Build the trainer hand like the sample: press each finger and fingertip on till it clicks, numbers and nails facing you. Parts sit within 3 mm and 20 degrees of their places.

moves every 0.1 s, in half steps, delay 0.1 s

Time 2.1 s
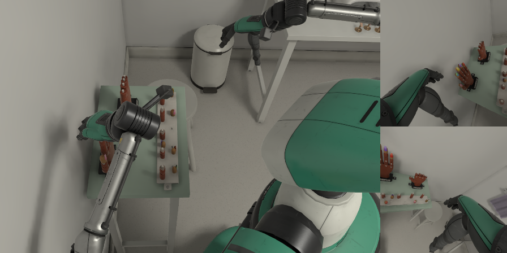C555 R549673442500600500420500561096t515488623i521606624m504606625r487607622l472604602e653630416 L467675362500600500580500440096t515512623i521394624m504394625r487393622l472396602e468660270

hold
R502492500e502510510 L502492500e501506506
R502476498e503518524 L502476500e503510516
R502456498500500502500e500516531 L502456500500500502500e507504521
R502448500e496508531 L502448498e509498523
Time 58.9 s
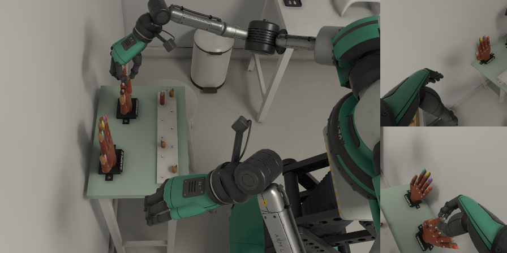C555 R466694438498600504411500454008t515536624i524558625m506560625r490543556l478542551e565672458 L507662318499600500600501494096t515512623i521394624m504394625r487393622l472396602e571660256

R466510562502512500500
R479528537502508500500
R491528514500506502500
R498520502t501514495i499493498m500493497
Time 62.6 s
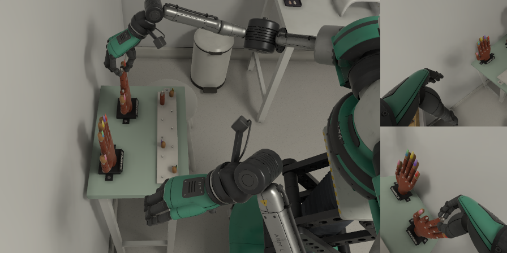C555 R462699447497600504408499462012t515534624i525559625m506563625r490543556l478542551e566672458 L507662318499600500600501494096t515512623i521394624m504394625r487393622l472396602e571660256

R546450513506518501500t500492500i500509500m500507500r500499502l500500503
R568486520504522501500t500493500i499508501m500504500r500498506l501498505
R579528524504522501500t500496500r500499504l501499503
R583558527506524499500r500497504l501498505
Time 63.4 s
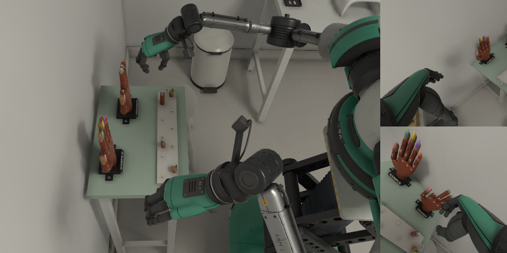C555 R489710456499599514400500491028t515525624i524568626m506569625r490539564l478539559e591682477 L507662318499600500600501494096t515512623i521394624m504394625r487393622l472396602e571660256

R530592508504522499500r500501502
R515586505504518499500
R506572501504516499500
R502552500
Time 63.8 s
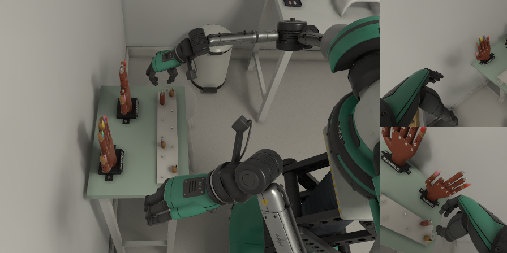C555 R493727457501599517400500505028t515525624i524569626m506569625r490540566l478539560e596687477 L507662318499600500600501494096t515512623i521394624m504394625r487393622l472396602e571660256

R500534498502504502500
R500516500
hold
hold
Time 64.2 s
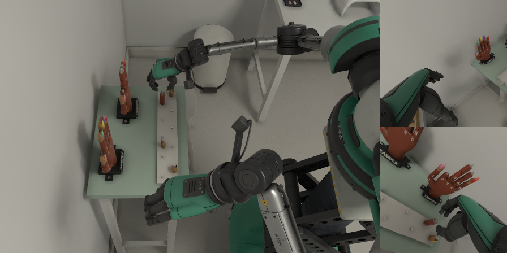C555 R493732457501598518400500507028t515525624i524569626m506569625r490540566l478539560e597689476 L507662318499600500600501494096t515512623i521394624m504394625r487393622l472396602e571660256

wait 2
R500518502500502498500t500502500i500498500
R500534502t501510498i499494499m500496499r500500499l501500498
R500540500t500502500i500498500m500499500r500500501l501500500
R500530498t501509498i499495499m500495499r500500498l501500499
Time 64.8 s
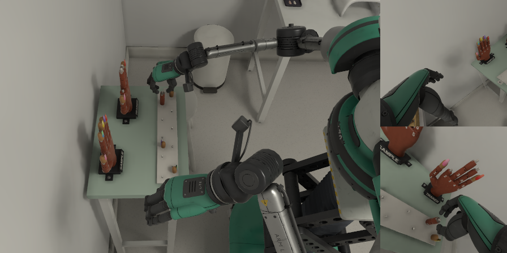C555 R493737457502598518400501508020t515531623i523565625m506567625r490540566l479539559e597690474 L507662318499600500600501494096t515512623i521394624m504394625r487393622l472396602e571660256

R500516500t500496501i500502500m501500501r500500501l500500501
R500506500
Rm500502501r500500501
R500500500498500500500
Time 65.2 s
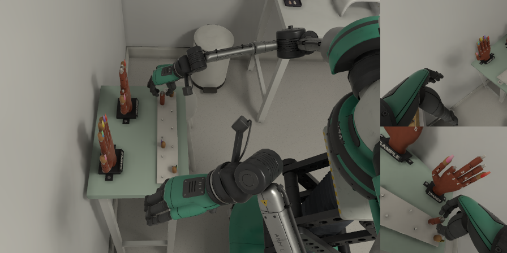C555 R493739457502598518400501508023t515528624i523566625m507566625r490540566l479539560e597691474 L507662318499600500600501494096t515512623i521394624m504394625r487393622l472396602e571660256

hold
hold
R502500500t500503500i500498500m500497500
R502502500t500505500i500496500m500495500
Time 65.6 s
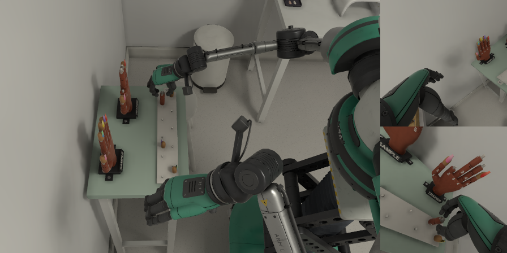C555 R493739457502599517400501508022t515529624i523565625m506565626r490540566l479539560e597691474 L507662318499600500600501494096t515512623i521394624m504394625r487393622l472396602e571660256

R502502500m500494500
Rt500504500i500496500m500494500
Rt500504500i500496500m500494500
Rt500504500i500496500m500494499
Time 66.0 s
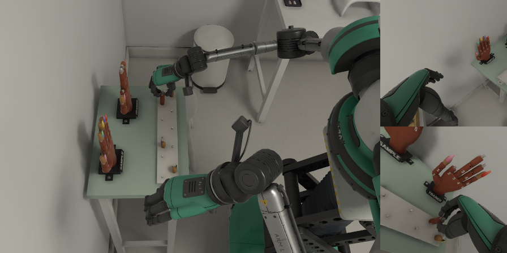C555 R493740457502599517400500508012t515533625i524561625m506559626r490540566l479539560e597691474 L507662318499600500600501494096t515512623i521394624m504394625r487393622l472396602e571660256

Rt500499500i500495500m500499499
Rt500504499i500499500m500497499
Rt501512496i499497498m500495497r500500498l500500498
R500496500t501515495i499497498m500494497r500500497l501500497
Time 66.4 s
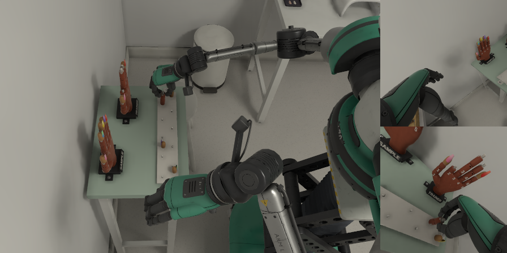C555 R493740457502599517400500508011t515533624i524560625m506558626r490540566l479539559e597691474 L507662318499600500600501494096t515512623i521394624m504394625r487393622l472396602e571660256

R500480500t501513496i499496498r500500497
R500456498500498500500i499494499m500494498r500500497l501501497
R493428495500494500500r500500497
R484408493502490500500i499494498r500500497l500500498
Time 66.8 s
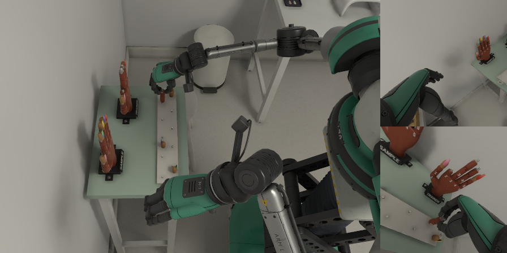C555 R492729457501599517400500505010t516534624i524560626m507558626r490540561l479540555e596689475 L507662318499600500600501494096t515512623i521394624m504394625r487393622l472396602e571660256

R473400487502488500500m499493497r500500497l500500498
R463404481500488500500
R454408475500488500500r500501497l500501498
R449408474500486500500
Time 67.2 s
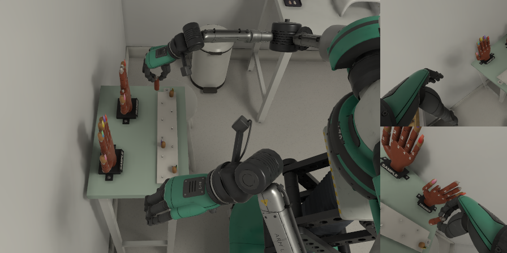C555 R486712453500598517400500498009t516534624i524560625m506558626r490540559l479540553e587684473 L507662318499600500600501494096t515512623i521394624m504394625r487393622l472396602e571660256

R447410472500486500500
R445410473500488502500r500501499l500501498
R445412473502488502500
R445412473502488502500
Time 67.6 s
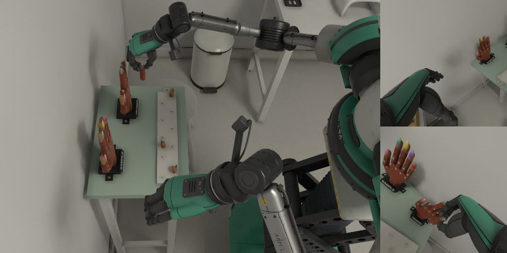C555 R473692447498598518401500487009t516534624i524560625m506558626r490541557l478541551e574677466 L507662318499600500600501494096t515512623i521394624m504394625r487393622l472396602e571660256

R442420469500486500500r499501499
R440438468500486500500
R454498475500488502500t500513496i499494498m500493497r500501499
R472558485500488502500t501515496i499493498m500492497
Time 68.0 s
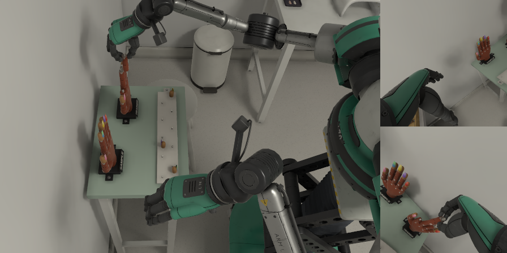C555 R463683441497599517402500479009t516534624i524560625m506558626r490542556l478541551e563668456 L507662318499600500600501494096t515512623i521394624m504394625r487393622l472396602e571660256

R489588496500490502500t501516494i499492497m500491496r500501500
R498578500500490502500t500511496i499494498m500494497
R502556502
R502538500500496500500e509512506
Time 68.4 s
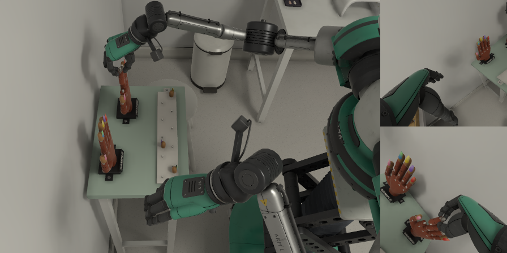C555 R462699441495598517404500473009t515534624i524559625m507558625r490543556l478541551e566674456 L507662318499600500600501494096t515512623i521394624m504394625r487393622l472396602e571660256

R500518500
hold
hold
hold
hold
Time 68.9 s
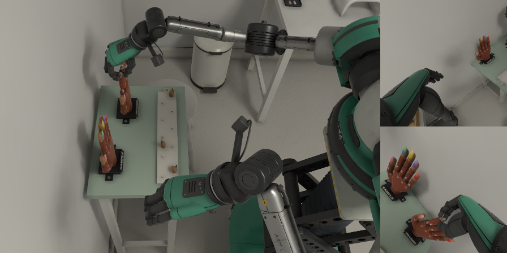C555 R462701441495598517404500472009t515534624i524559625m507558625r490543556l478541551e566675457 L507662318499600500600501494096t515512623i521394624m504394625r487393622l472396602e571660256

hold
R502506500497500503500
R502512498
R502516500497500503500
R500514500
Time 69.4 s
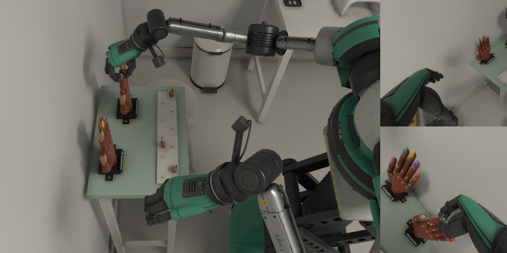C555 R462704441493599515404498472009t515534624i524559625m507558625r490543556l478541551e567676457 L507662318499600500600501494096t515512623i521394624m504394625r487393622l472396602e571660256

R502514500
R500512498
R500508500
R500506500
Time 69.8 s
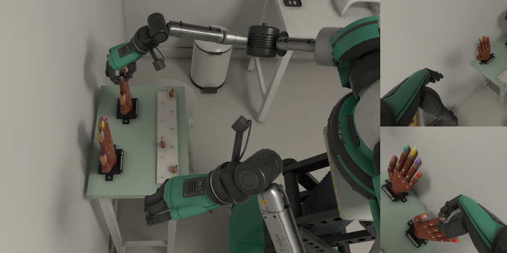C555 R462706441493599515404498472009t515534624i524559625m507558625r490543556l478541551e568677457 L507662318499600500600501494096t515512623i521394624m504394625r487393622l472396602e571660256

Rt501512497
hold
hold
R502508500t502517494i498492497m499492496
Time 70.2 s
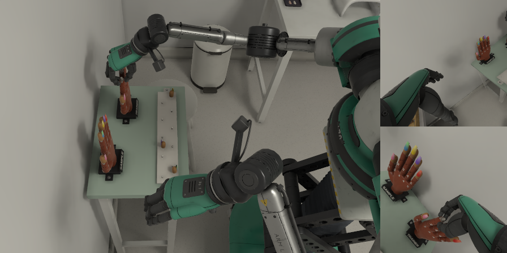C555 R462707441493599515404498472009t515534624i524559625m507558625r490543556l478541551e568678457 L507662318499600500600501494096t515512623i521394624m504394625r487393622l472396602e571660256

R502516502t502518493m499491496
R502524502
R500532502500500498500t503520493i498490497m500490496
R500536502t503523491i498489496m500489495
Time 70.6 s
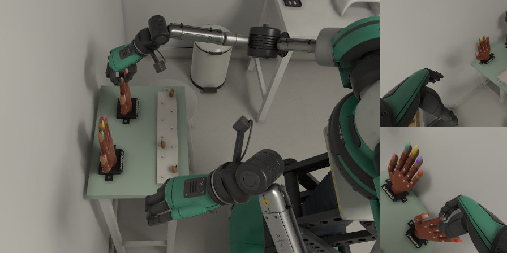C555 R462708441492599515404496472008t515535624i523559625m506558625r490543556l478541551e568678457 L508662318499600500600501494096t515512623i521394624m504394625r487393622l472396602e571660256

R502540500t503525490i498488496m499487494
hold
R502540500
hold
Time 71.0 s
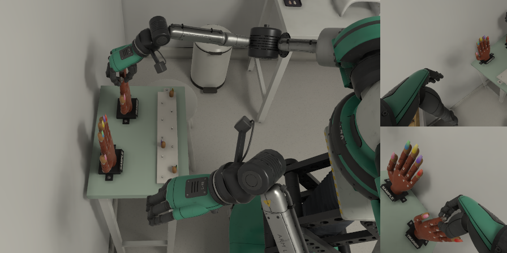C555 R462708441491599515404496472007t514536623i523559625m504557625r490543556l478541551e569679457 L508662318499600500600501494096t515512623i521394624m504394625r487393622l472396602e571660256

hold
R500518500t502513496i499494498m501493497
R500500500t500499500i500499500m500499500
R500496498i500501500m500501500
R502492498t500499500i500501500
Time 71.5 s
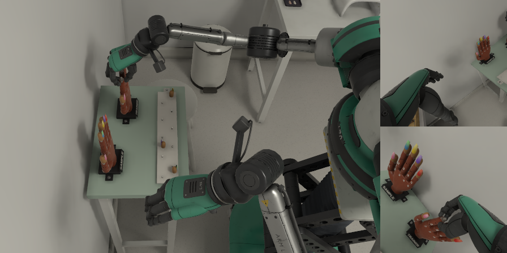C555 R462707441494599515404498472011t514533624i523560625m504558625r490543556l478541551e568678457 L507662318500600500600500494096t515512623i521394624m504394625r487393622l472396602e571660256

R504476499500498500500t500499500i500502500m500502500
R507456494500496500500t500498500i500503500m500503500
R520442477498492498500t500493500i500508500m500509499r500498503l500499503
R536450458497486497500t501493500i500507500m501508500r500497504
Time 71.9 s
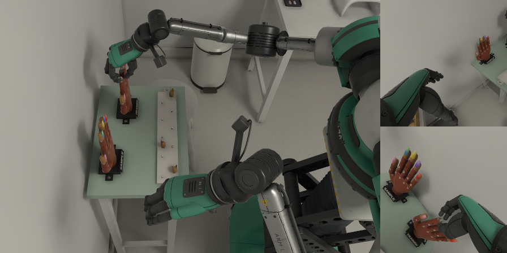C555 R465699438494599514405498468022t514529624i523566625m504565625r490542558l478541552e568676458 L507662318499600500600501494096t515512623i521394624m504394625r487393622l472396602e571660256

R549490441497484497500m502506500r500498506l501498506
R555532431495484497500l501499504
R558556428495484497500l500500502
R559560430495484497500t501499501r500500502l500500502
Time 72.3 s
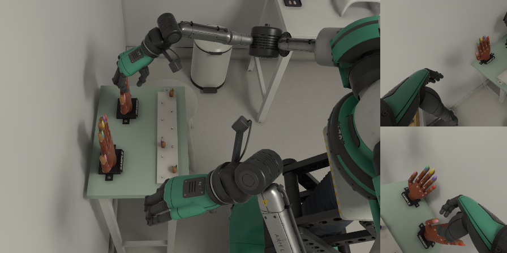C555 R476704424494599511410499457028t514526624i523569625m506569625r490540563l478540557e572682460 L507662318499600500600501494096t515512623i521394624m504394625r487393622l472396602e571660256

R558562428495484495500r500500502e530534508
R558562428495484495500r500500502
R557562431495484497500r500500502l501500502
R557562431495484497500
